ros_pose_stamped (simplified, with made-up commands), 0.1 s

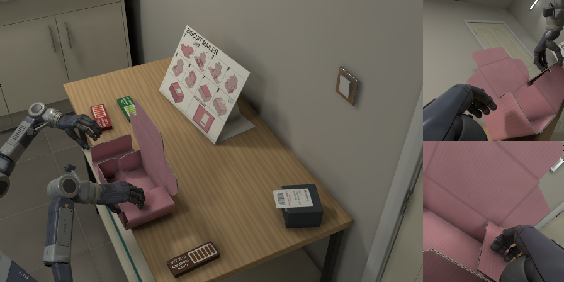R 540 -113 907, 29 1 -96, 96 -3 29, 57, tips 16 16 124, 21 87 125, 4 88 125, -13 80 122, -28 82 109. L 528 251 888, 48 -64 -60, -37 47 -80, 61, tips 15 -8 124, 21 -84 125, 4 -85 125, -12 -86 121, -27 -85 110. Base. Camera 299 -1198 2092, 33 68 -65, 90 -44 0
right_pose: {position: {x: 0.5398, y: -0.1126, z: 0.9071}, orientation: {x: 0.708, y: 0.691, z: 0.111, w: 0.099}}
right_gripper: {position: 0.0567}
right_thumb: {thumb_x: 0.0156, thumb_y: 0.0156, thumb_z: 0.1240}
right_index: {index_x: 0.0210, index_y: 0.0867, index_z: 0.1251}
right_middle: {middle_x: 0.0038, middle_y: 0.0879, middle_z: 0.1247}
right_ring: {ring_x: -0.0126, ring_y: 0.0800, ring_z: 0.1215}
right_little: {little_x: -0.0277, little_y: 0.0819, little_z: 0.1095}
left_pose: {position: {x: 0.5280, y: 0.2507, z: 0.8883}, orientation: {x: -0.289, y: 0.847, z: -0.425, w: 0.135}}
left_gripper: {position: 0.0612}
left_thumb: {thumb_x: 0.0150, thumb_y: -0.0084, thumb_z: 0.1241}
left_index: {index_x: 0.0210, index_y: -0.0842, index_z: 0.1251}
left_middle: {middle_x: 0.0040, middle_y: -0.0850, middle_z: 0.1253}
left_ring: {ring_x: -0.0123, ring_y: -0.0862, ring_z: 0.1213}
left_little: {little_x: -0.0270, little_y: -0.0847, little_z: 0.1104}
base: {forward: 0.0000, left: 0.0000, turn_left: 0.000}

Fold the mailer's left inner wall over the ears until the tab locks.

right_pose: {position: {x: 0.5408, y: -0.1122, z: 0.8941}, orientation: {x: 0.710, y: 0.693, z: 0.095, w: 0.084}}
right_gripper: {position: 0.0416}
right_thumb: {thumb_x: 0.0167, thumb_y: 0.0204, thumb_z: 0.1236}
right_index: {index_x: 0.0212, index_y: 0.0828, index_z: 0.1253}
right_middle: {middle_x: 0.0040, middle_y: 0.0864, middle_z: 0.1259}
right_ring: {ring_x: -0.0126, ring_y: 0.0798, ring_z: 0.1215}
left_pose: {position: {x: 0.5269, y: 0.2321, z: 0.8628}, orientation: {x: -0.302, y: 0.826, z: -0.450, w: 0.155}}
left_gripper: {position: 0.0622}
left_thumb: {thumb_x: 0.0150, thumb_y: -0.0078, thumb_z: 0.1239}
left_index: {index_x: 0.0210, index_y: -0.0848, index_z: 0.1250}
left_middle: {middle_x: 0.0040, middle_y: -0.0853, middle_z: 0.1252}
left_ring: {ring_x: -0.0123, ring_y: -0.0860, ring_z: 0.1213}
left_little: {little_x: -0.0280, little_y: -0.0881, little_z: 0.1089}
